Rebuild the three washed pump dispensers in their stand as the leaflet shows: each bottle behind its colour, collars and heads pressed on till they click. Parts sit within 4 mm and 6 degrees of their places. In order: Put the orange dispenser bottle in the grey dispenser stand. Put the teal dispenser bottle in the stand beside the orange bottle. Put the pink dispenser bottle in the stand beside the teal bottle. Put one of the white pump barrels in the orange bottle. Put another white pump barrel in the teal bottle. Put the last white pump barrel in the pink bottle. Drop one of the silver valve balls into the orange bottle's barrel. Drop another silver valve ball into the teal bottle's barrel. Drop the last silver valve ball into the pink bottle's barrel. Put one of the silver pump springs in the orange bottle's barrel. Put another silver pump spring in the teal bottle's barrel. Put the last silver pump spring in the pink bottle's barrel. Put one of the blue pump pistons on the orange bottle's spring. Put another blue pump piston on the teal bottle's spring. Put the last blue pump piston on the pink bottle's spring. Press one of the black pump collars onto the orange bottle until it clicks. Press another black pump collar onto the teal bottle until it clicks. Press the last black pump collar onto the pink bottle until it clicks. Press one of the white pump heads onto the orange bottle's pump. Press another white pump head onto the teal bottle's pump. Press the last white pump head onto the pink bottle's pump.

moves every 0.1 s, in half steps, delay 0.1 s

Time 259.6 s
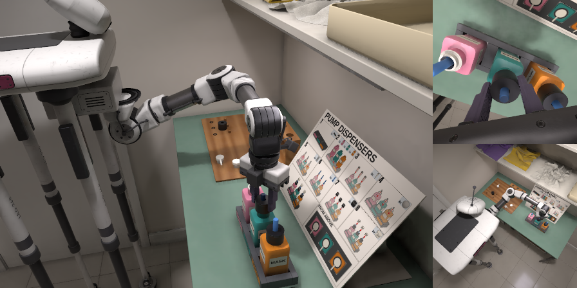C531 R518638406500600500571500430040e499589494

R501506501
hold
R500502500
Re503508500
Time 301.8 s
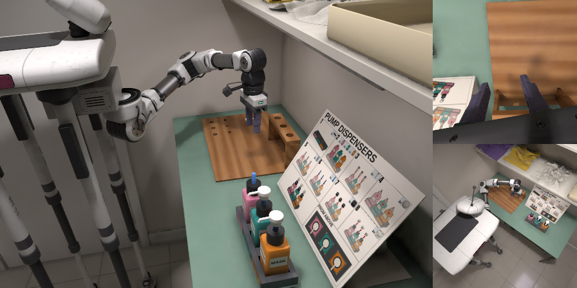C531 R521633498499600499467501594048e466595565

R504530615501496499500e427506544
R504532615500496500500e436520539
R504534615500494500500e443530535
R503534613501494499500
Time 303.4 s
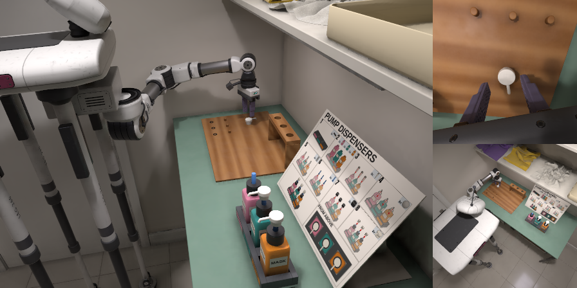C531 R524661582499600500455500589048e434613583

hold
hold
hold
R501512499
R501524499
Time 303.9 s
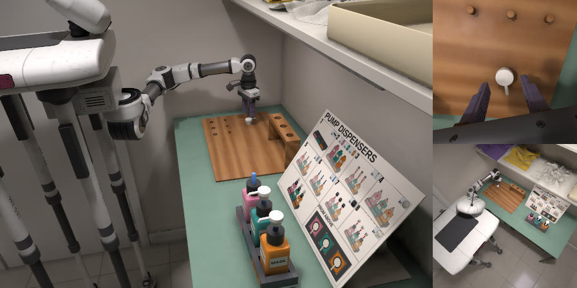C531 R524661583500600500455500589048e434613583

R501530499
R499528499
R499526499
R500524500
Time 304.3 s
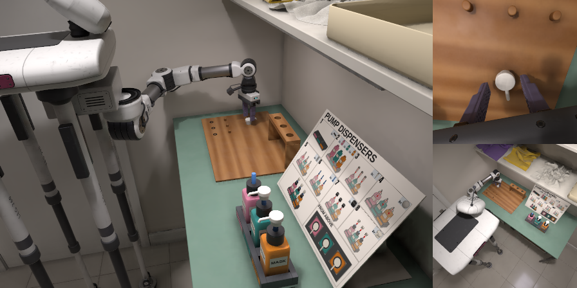C531 R525666582500600500455500589048e434616584

R500514500
R500506500
hold
R500500500500500500472
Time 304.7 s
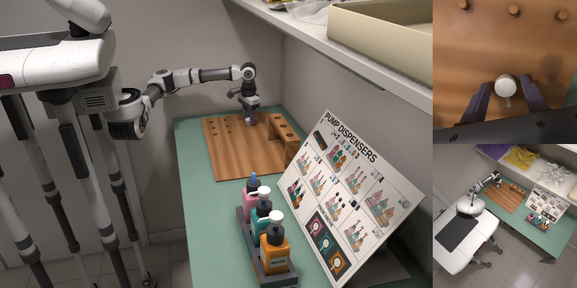C531 R525670582500600500455500589048e434617584

hold
hold
hold
hold
hold
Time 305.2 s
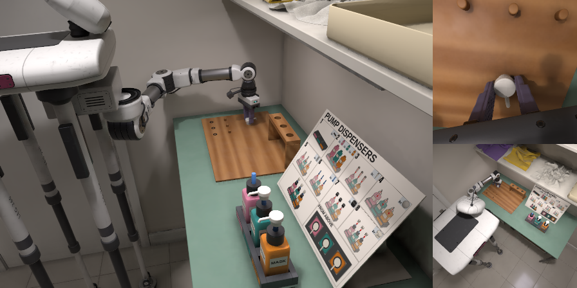C531 R525670582500600500455500589030e434617584

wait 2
R500478494500496500500
R499456484500490500500
R498446456500476500500
R495454429500462500500
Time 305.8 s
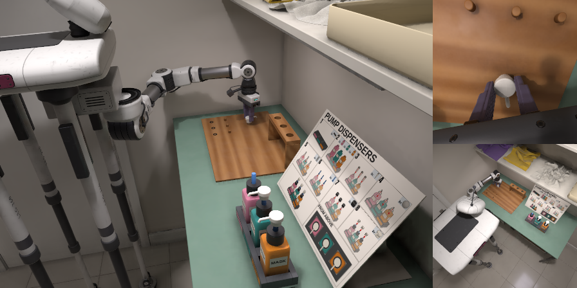C531 R525665581500600500452500588030e434615584

R495462408500450500500
R495468399497444500500
R495472394497442500500
R495472394499442501500
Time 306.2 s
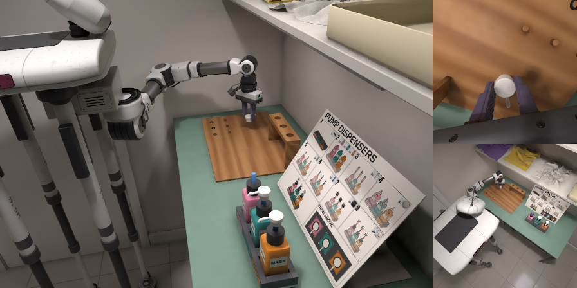C531 R523657564500600500427500568030e435610583

R494472392500442500500
R493472393500442500500
R494474395497442500500
R495472396497442500500
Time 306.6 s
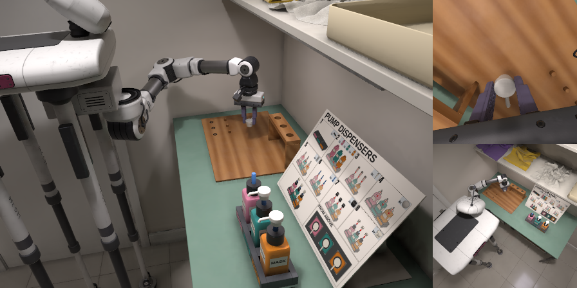C531 R522652542500600501406500534030e440604581

R494472395499442501500
R494472395500442500500
R494472395500440500500
R494472395500440500500
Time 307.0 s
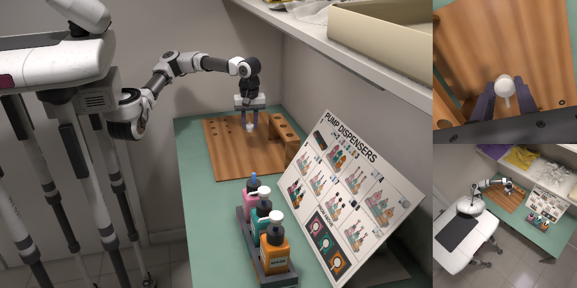C531 R520646521500600500400500493030e448596576

R495472394499442501500e554472462
R494472395497442500500e559486460
R494474395497442500500e564498458
R494474395500442500500e566492451
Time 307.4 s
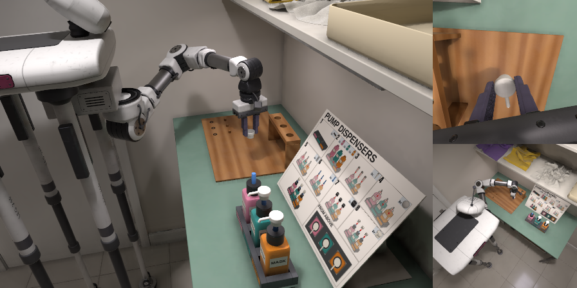C531 R519640500500600500411500454030e458589568

R495472394500442500500e569496445
R494472395500440500500e565490438
R494474395500440500500e564494434
R494472395500442500500e562490428
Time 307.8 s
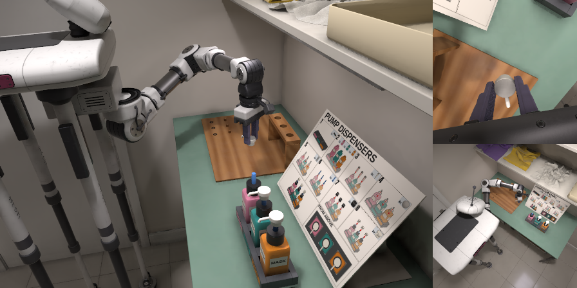C531 R517635478500600500437500422030e472587556

R494472395500442500500e552480423
R494474395500442500500e551486419
R494474395500442500500e548490416
R497472395499442499500e548500413
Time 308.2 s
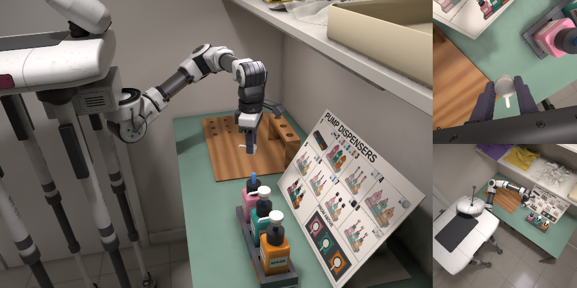C531 R516629457500600501474501404030e484584540

R494474398499442499500e537488410
R494476403500446500500e531492415
R495482429500460500500e525502432
R498490456500474500500e518508457
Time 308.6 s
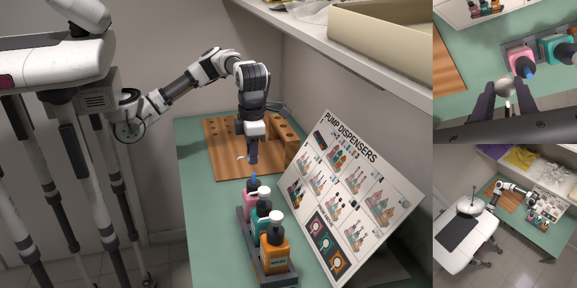C531 R514624436500600500513500401030e492583522

R501496480
hold
R500500500
hold
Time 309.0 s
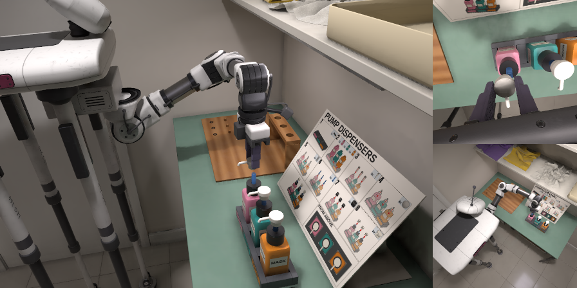C531 R514622430500600500525500403030e494583516

R500500500
R502506493500502500500
R504514486500504500500
R504518486
R502516493
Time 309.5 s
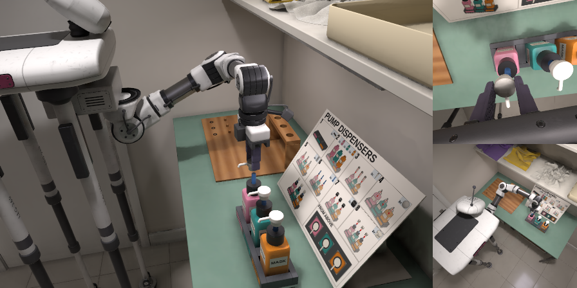C531 R514624429500600500523500403030e494584515

R500512497
R500512500
hold
hold
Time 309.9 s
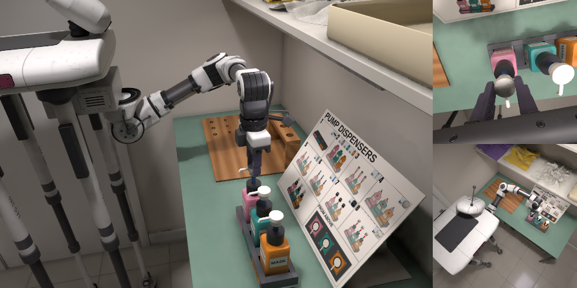C531 R514627428500600500523500403030e495585515

hold
R500512500
R500524500
R500528500
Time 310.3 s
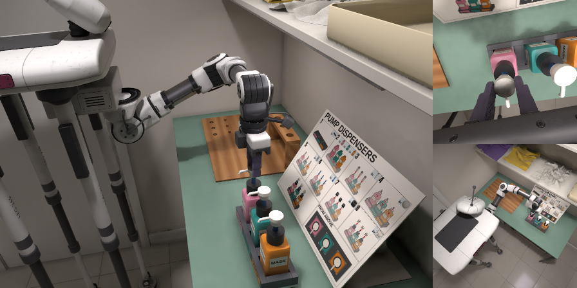C531 R514628428500600500523500403030e495586515

R500528500
R500528500
hold
hold
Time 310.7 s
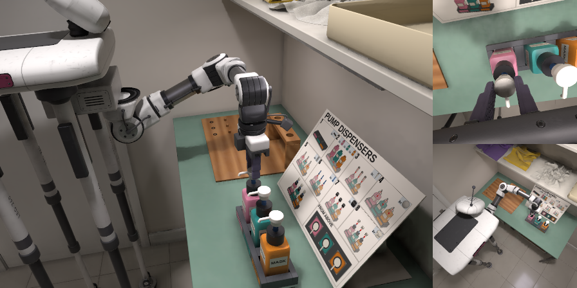C531 R514629428501600500523500403030e496586515

hold
R503516500
R503504500
R503492500
R501480501
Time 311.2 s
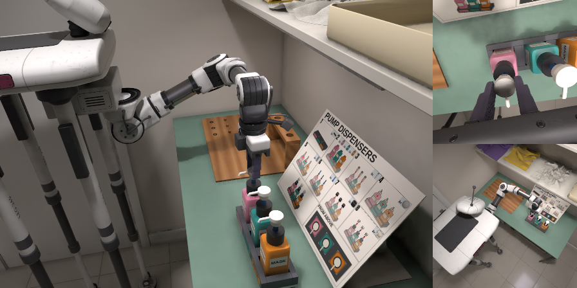C531 R514629428500600500523500403030e495586515

R500474500
R500478500
hold
R500496500
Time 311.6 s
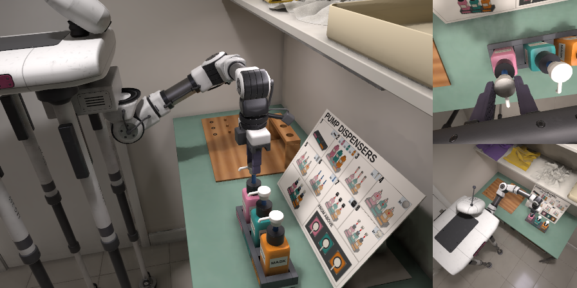C531 R514625428500600500523500403030e495584515

hold
hold
hold
hold
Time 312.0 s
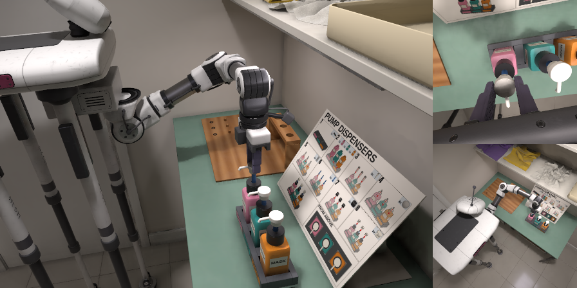C531 R514624428500600500523500403030e495584515

R500514500
R500526500
R500524500
R500514500500500500514
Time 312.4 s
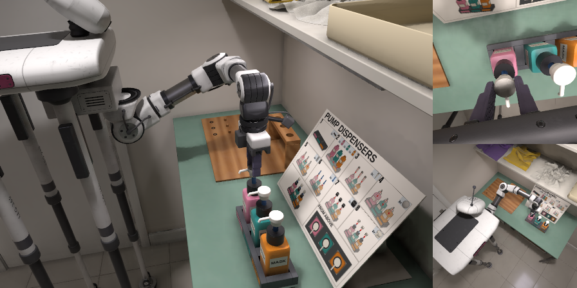C531 R514628428500600500523500403030e495586515

hold
hold
hold
hold
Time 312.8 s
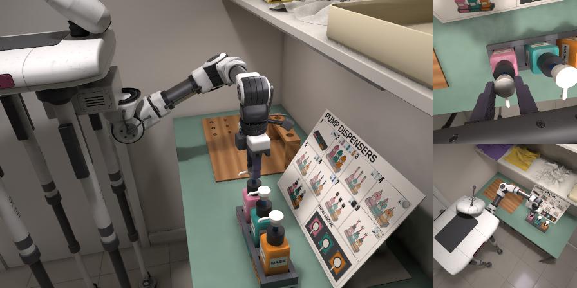C531 R514629428500600500523500403037e495586515

hold
R500498500
R496480501
R488460505500498500500
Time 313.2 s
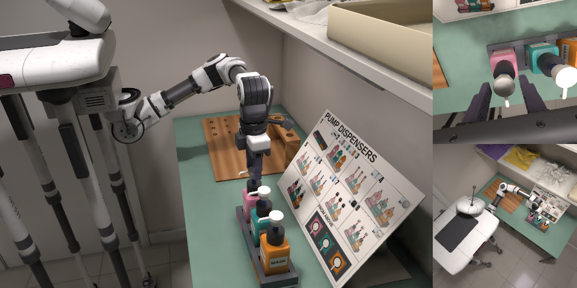C531 R514628428500600500523500403044e495586515

R481452520500492500500
R475454538500484500516e480480534
R470462562500472500500e470480557
R465466578500464500500e461478573
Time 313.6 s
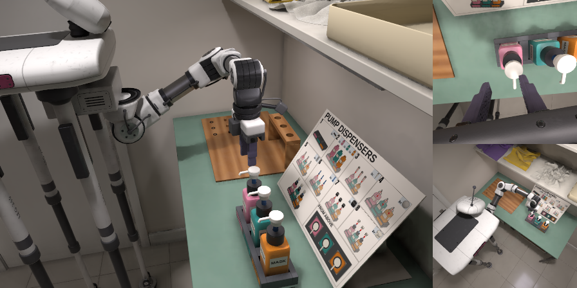C531 R510619433500600500530500405044e492582518

R462470586500462500500e454478580
R462472586501462501500e451484580
R462476583501462501500e462508572
R463478579501464501500e468516566
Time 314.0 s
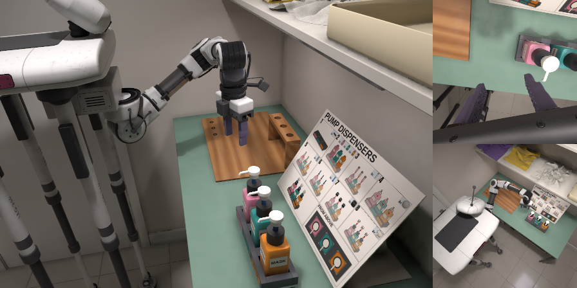C531 R503613450501600500555500416060e484577534

R474484561501474501500e473512551
R484488539501482501500
R492496518
R497498506
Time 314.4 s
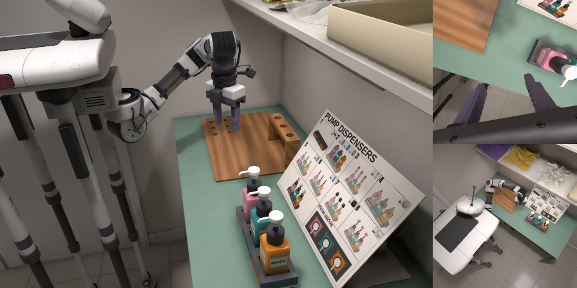C531 R498610461500600500568500427060e478579545

hold
hold
hold
hold
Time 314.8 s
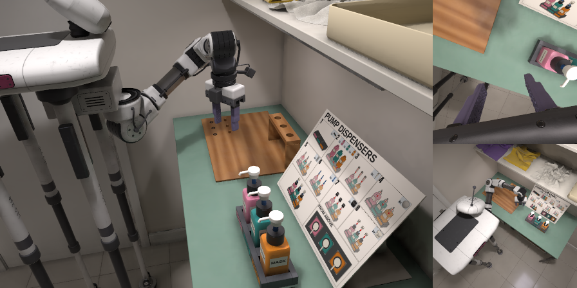C531 R498610461500600501568501427060e477579545

hold
hold
hold
hold
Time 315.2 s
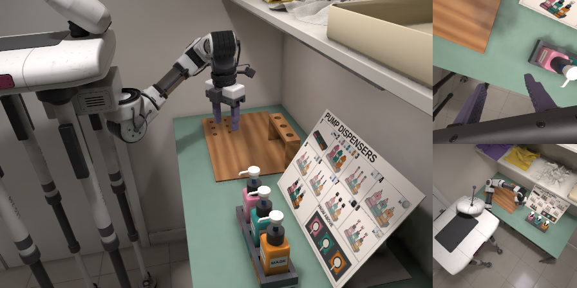C531 R498610461500600501568501427060e477579545

done
